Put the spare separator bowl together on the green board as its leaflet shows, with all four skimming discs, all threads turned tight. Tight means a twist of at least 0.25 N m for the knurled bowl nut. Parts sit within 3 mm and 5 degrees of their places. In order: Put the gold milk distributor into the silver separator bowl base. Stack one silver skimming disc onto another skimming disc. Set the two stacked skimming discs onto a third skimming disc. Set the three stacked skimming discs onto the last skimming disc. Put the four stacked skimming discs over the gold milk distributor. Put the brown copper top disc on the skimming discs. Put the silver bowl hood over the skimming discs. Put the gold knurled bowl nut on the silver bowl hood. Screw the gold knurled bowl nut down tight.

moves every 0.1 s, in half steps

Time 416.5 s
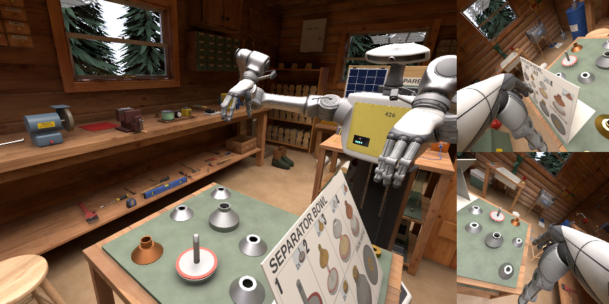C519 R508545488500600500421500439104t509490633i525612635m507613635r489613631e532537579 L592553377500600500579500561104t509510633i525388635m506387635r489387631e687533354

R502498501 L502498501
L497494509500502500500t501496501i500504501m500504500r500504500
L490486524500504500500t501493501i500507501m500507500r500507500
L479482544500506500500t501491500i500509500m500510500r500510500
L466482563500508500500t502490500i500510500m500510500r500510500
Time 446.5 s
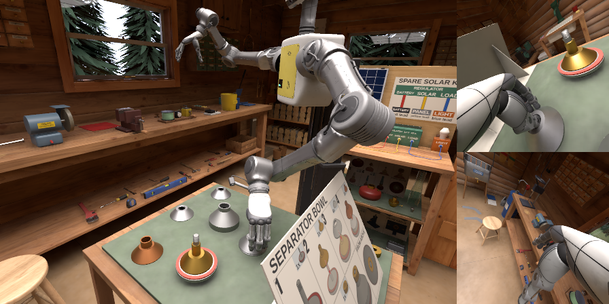C519 R443489594500600500401500488104t509490633i525612635m507613635r489613631e501481666 L517622394500598480500520598013t516467634i525439636m507437635r489444632e573525387

Lt501494498i499502498m500504499
L501500503t501489497i499504497m500505499
Lt501488497i499506498
Lt501490497m499504498
Lt500491498m499505498
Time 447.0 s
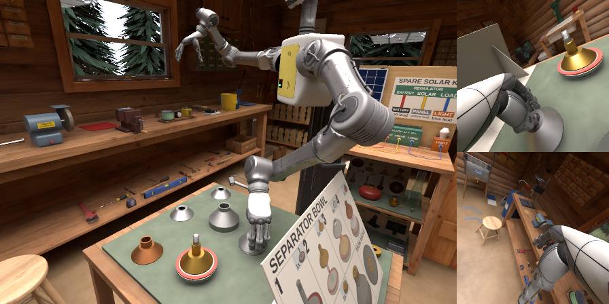C519 R443489594500600500401500488104t509490633i525612635m507613635r489613631e501481666 L517622395500598480500520598009t516464634i525440635m507438636r489444632e573525387

Lt500492498i499506498
L501500503t500492498
L503500505t500491498i499505498
Lt500491497
Lt500491497
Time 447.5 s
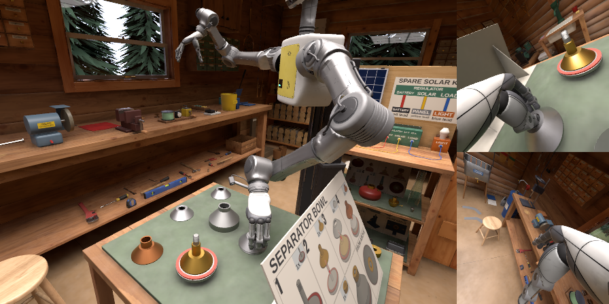C519 R443489594500600500401500488104t509490633i525612635m507613635r489613631e501481666 L517622395500598480500520598009t516465634i525440635m506439635r489444632e573526387

Lt499491497
Lt499491498
Lt499491498
Lt499491498
Lt499491497
Lt499491497
Lt499491497
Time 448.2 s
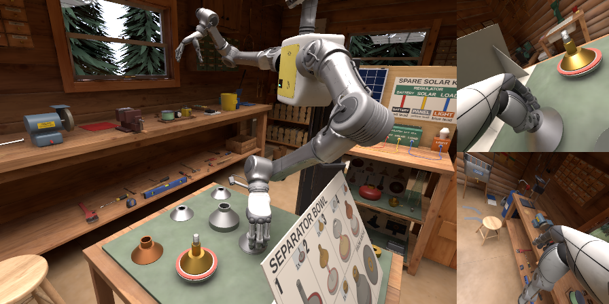C519 R443489594500600500401500488104t509490633i525612635m507613635r489613631e501481666 L517622395500598480500520598009t516464634i525440635m506439635r489444632e573526387

L502496501t498492498
L502490501t498492498
L502480501t498492497e494484494
L501470503t498491497i500503499
L494456513500508500500t498491497
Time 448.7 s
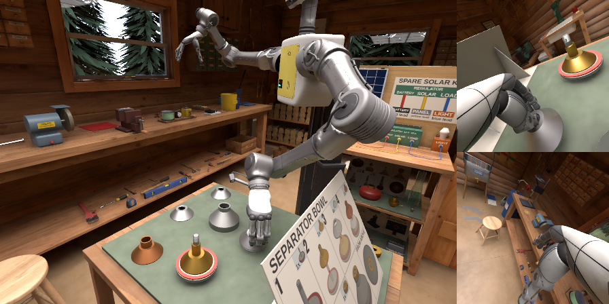C519 R443489594500600500401500488104t509490633i525612635m507613635r489613631e501481666 L517618395500598480500520598008t516465634i525441635m506440635r489444632e573523386

L487444525498518499500t498491498
L477438549497526501500t498491498
L468440569497532501500t497491497
L460450581496536501500t497491497e463510509
L454462588496536501500t497491497e453520514
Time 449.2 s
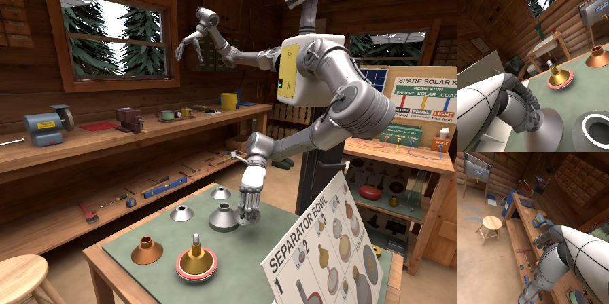C519 R443489594500600500401500488104t509490633i525612635m507613635r489613631e501481666 L511604407495598479521522595008t516464634i525441635m506440635r489444632e569520385

L452476593495538503500t497491497e451534521
L453488596495538503500t497491497e449542527
L454498599497536503500t497491497e447548533
L456506599497536503500t497491497e445548538
L460514600497534503500t497491497e445550545
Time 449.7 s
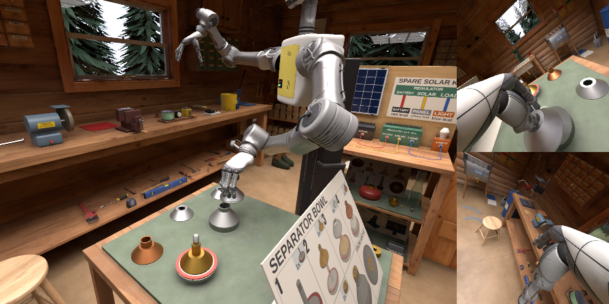C519 R443490594500600500401500488104t509490633i525612635m507613635r489613631e501481666 L496601435485596477553527580008t516464634i525441635m506440635r489444632e555531393

L463520604499532504500t496491497e445550549
L469524606499528504500t496491497e445552555
L474524603499524504500t496491497e448550561
L481524599499520504500t496491497i499502499e454548562
L488520591499516504500t496491497e461544561
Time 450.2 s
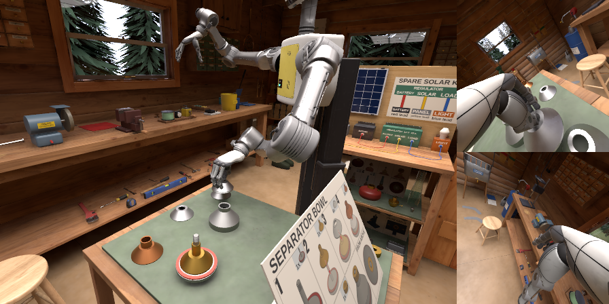C519 R443490594500600500401500488104t509490633i525612635m507613635r489613631e501481666 L487607462477595479570531564008t516464634i525441635m506440635r489444632e541545408

L495514572499512502500t496491497e470534551
L497508552500508500500t496491497e479522537
L499502527t495491497e489512520
Lt495491497e496502507
L503500499502500501500t495491497
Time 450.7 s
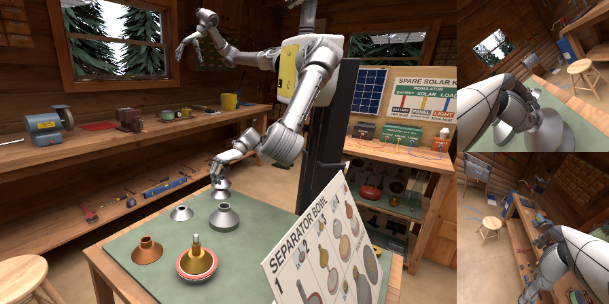C519 R443490595500600500401500488104t509490633i525612635m507613635r489613631e501481666 L486609474475595479574532559008t516464634i524441635m506440635r489444632e537551417

Lt495491497
Lt495491497
Lt495491497
L503500499t495491497
L506512502504500499500t495491497
L509524503507502498500t495491497
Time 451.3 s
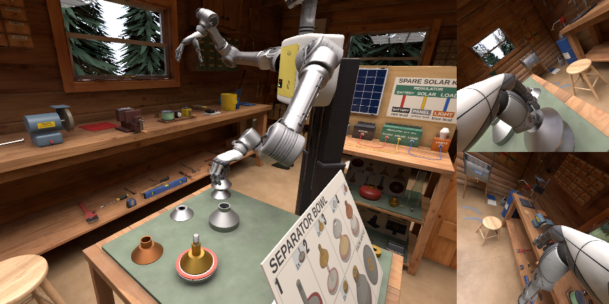C519 R443490595500600500401500488104t509490633i525612635m507613635r489613631e501481666 L486610474475595480574532560008t516464634i524441635m506440635r489444632e537551417

L508530503507502498500t495491497
L504532499t495491497
L501526498t495491497e498504506
L501520498t496493498i500502500e494502504
L499514497t499498500i500501500m500501500
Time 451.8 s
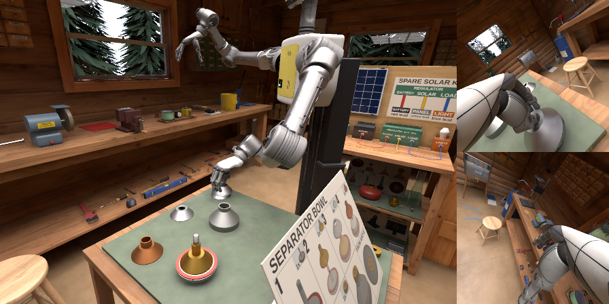C519 R443490594500600500401500488104t509490633i525612635m507613635r489613631e501481666 L487619475476596484574529560008t516464634i524441635m506440635r489444632e539553417

L501510498t500501500i500499500m500499500
L501504498r500499500
Li500499500m500499500r500498500
L501502496504500495500t500501500i500499500m500499500r500498500
L497504495506500489500t500503500i500497500m500497500r500496500
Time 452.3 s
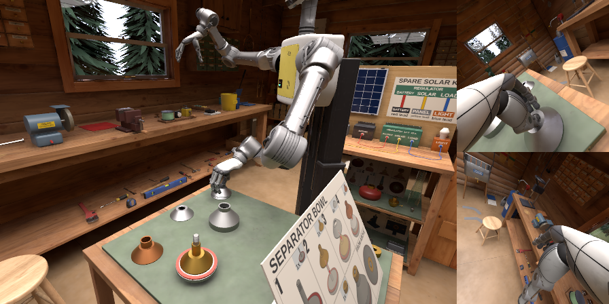C519 R443490594500600500401500488104t509490633i525612635m507613635r489613631e501481666 L486620475476596484575528560011t516466634i525439635m506438635r489443632e539553417

L496506492506500487500t499506500i500491500m500492500r500493500
L496506494509500486500t499506500i500490500m500492500r500490500
L497504495509500486500t499506500i500494500m500495500r500490500
L497502495508500488500
L499500496i500501500
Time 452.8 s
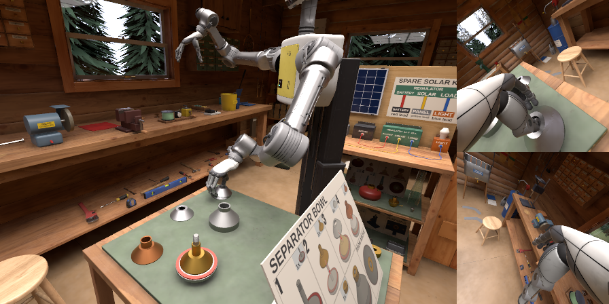C519 R443490594500600500401500488104t509490633i525612635m507613635r489613631e501481666 L486622474488599491577515562027t515473634i525429635m506430635r489431631e539550414

hold
Lt500499500
hold
Lt500498500
hold
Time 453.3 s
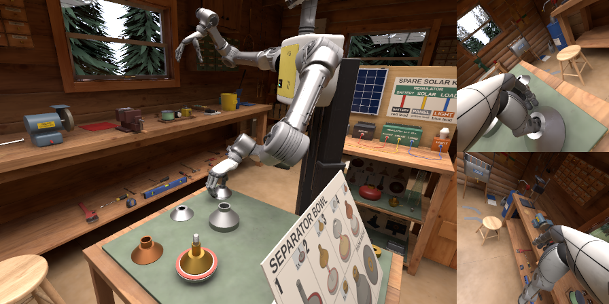C519 R443490594500600500401500488104t509490633i525612635m507613635r489613631e501481666 L485622473490599493577512562027t515473634i525430635m506430635r489429631e539550414

L503500499
Lt500498500
hold
hold
hold
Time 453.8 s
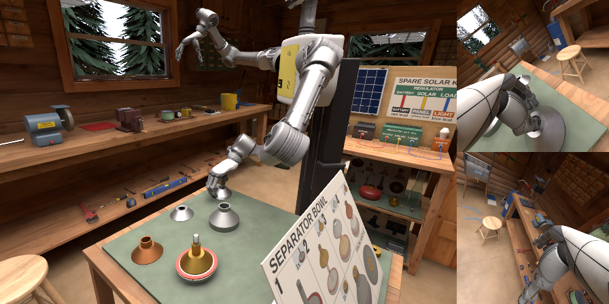C519 R443490594500600500401500488104t509490633i525612635m507613635r489613631e501481666 L486622473490599493577512562024t515470634i525430635m506430635r489429631e539550414

hold
Lt500498500i500502500m500503500r500504500
L502500501t501496500i500504500m500505500r500505500
Li500504500r500505500
L504498501t500502500i500504500m500505500r500506500
